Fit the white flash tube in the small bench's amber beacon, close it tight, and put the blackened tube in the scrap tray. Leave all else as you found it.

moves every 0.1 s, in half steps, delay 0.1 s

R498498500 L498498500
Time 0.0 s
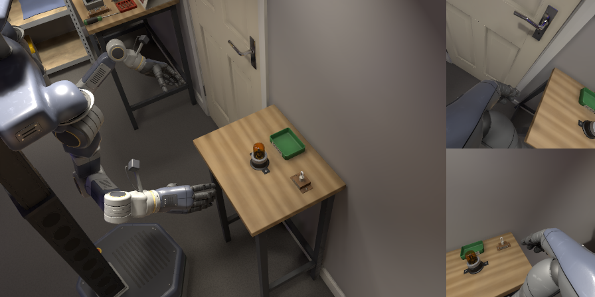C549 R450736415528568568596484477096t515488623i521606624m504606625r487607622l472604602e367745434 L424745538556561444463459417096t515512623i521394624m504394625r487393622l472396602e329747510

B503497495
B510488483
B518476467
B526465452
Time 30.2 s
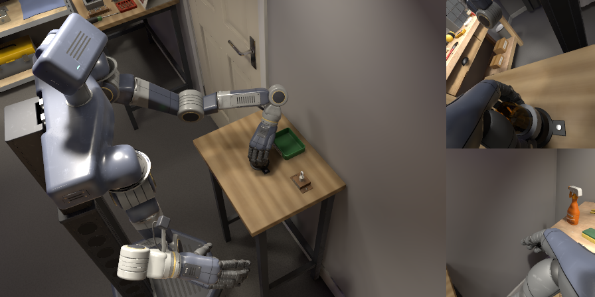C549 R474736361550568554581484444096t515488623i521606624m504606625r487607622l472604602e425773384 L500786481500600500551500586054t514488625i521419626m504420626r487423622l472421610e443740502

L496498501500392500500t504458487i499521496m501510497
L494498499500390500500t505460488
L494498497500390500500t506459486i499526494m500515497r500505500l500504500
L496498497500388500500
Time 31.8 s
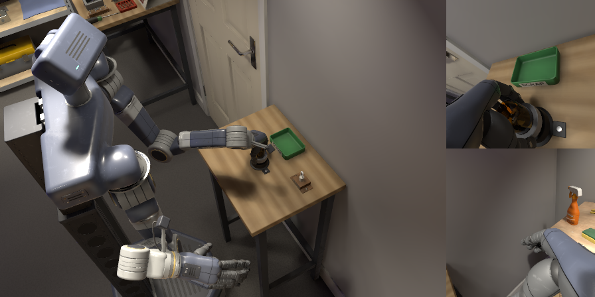C549 R474736361550568553581484444096t515488623i521606624m504606625r487607622l472604602e425773385 L500786481500600499472499404050t515485625i521420625m503421625r487427622l472424610e420761477

L498494502502396500500
L498494502502404500500
L498494502500432500500e551438471
L498494502500470502500
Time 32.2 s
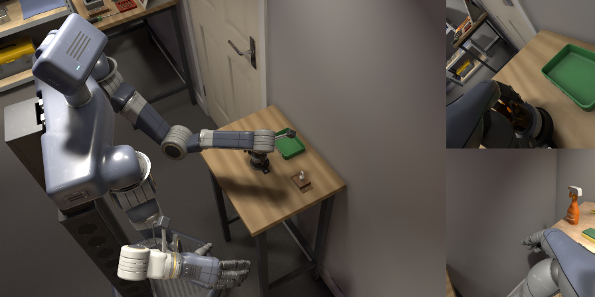C549 R474736361550568554581484444096t515488623i521606624m504606625r487607622l472604602e424773385 L500786481501600500535500406050t514485624i521420626m503421625r487427622l472424610e432749471

Lt504468492
hold
L496498501
hold
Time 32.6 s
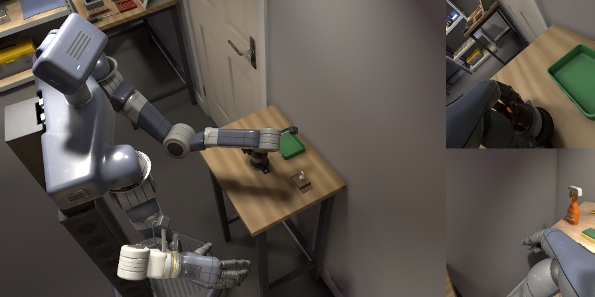C549 R474736361550568554581484444096t515488623i521606624m504606625r487607622l472604602e424773385 L500786481500600500541500409050t515485624i521420626m503421625r487427622l472424610e434745469

hold
L498498502
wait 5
L498496502t502479496i500513498m501506498
L497494504t500495500i500503500m500502500
Lt500501500i500499500m500499500r500499500l500499500
L498494502500506498500t500502500i500497500m500498500r500497500l500497500
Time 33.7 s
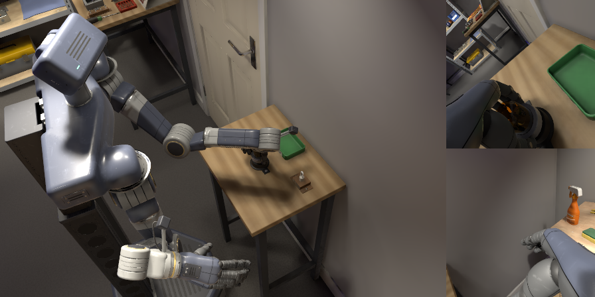C549 R474736361550568554581484444096t515488623i521606624m504606625r487607622l472604602e424773385 L500786481500600500541500409052t515487625i521419626m503421626r487427622l472424610e434745469

L498496502498546498500t500502500i500496500m500496500r500496500l500496500
L498498502498588500500t500505500i500495500m500495500r500493500l500492500
L494500501500606500500t500507500i500494500m500493500r500487500l500489500
L496500499502610500500t500505500i500497500m500496500
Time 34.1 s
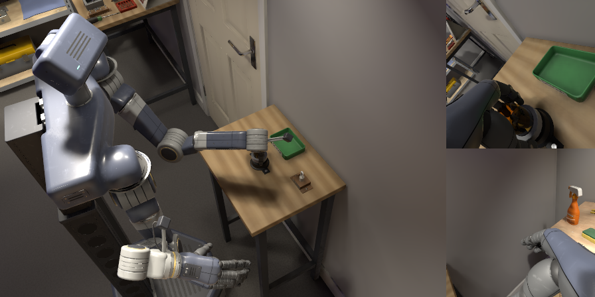C549 R474736361550568554581484444096t515488623i521606624m504606625r487607622l472604602e424773385 L500786481500600499488499401064t515493625i521413626m503415626r487419622l472415610e423758474

L498500500502612500500t500502500m501498500
L498500502500610500500l501499500
L498500502500610500500t500499500
L498500502500610500500
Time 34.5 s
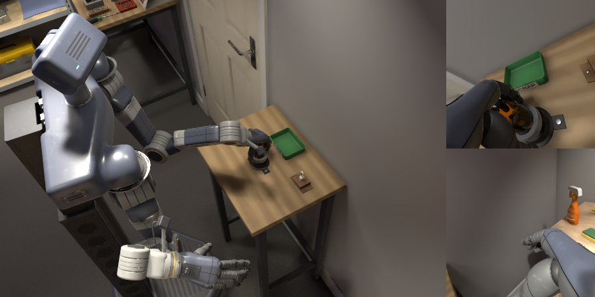C549 R474736361550568554581484444096t515488623i521606624m504606625r487607622l472604602e425773385 L500786481500600500424500435067t515495625i521412626m504413626r487412622l472410609e412766482

L496498501500610500500
L498498502498610500500
L500500502498610500500
L500500502498610500500
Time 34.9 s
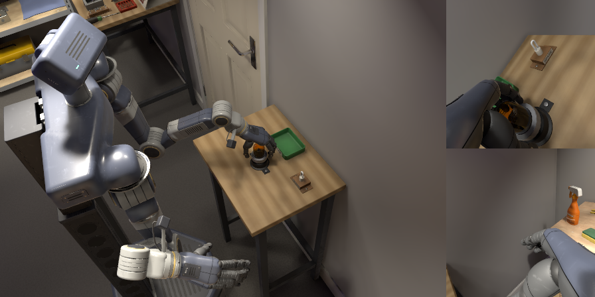C549 R474736361550568554581484444096t515488623i521606624m504606625r487607622l472604602e425773385 L499786481500600500401500512067t515494625i521412626m504413626r487412622l473411609e405770489

L498500502498610500500
L500498502500612500500
L500498502500612500500
L498498502498612500500
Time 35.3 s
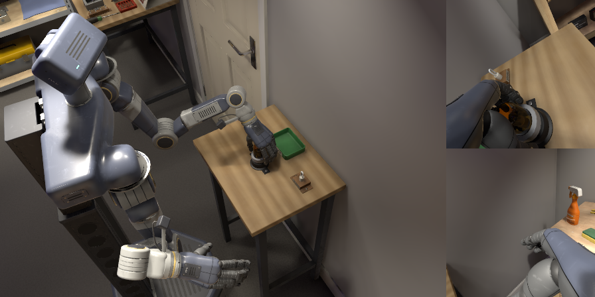C549 R474736361550568554581484444096t515488623i521606624m504606625r487607622l472604602e424773385 L500786481500600501442499582067t515494625i521412626m504413626r487412622l473411609e415765496

L497498504498610500500
L497498504500608500500
L498498502500594500500
L496496499500578500500
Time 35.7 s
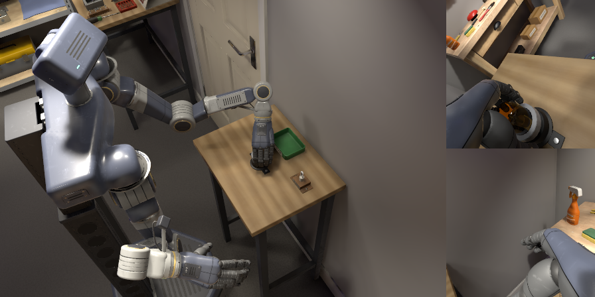C549 R474736361550568553581484444096t515488623i521606624m504606625r487607622l472604602e424773385 L500786481500600500520500598067t515494625i521412626m504413626r487412622l473411609e433752502

L496498501500556500500
L498498502500538500500
L498500500500520500500
hold
